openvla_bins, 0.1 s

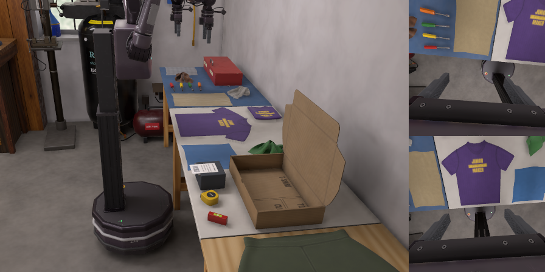R 12 -535 2023, -4 90 43, 18 43 -88, 110. L -173 -664 2363, -2 91 41, 19 41 -89, 110. Base. Camera 902, 4 -90 -43

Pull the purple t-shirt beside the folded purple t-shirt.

128 128 128 128 128 128 255 127 133 133 125 129 125 255 128 128 128
